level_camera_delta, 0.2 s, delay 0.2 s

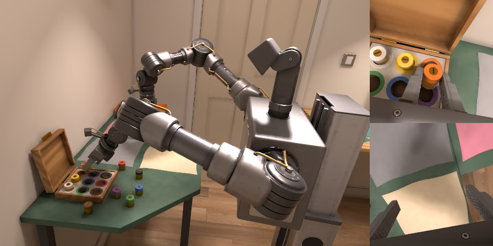R -148 491 1127, 0 100 0, 20 0 98, 110. L -339 575 856, -64 77 5, 7 0 100, 28. Base. Camera 642, 3 40 92, 100 -7 0

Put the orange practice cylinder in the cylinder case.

R500500500 L490504501502500525472
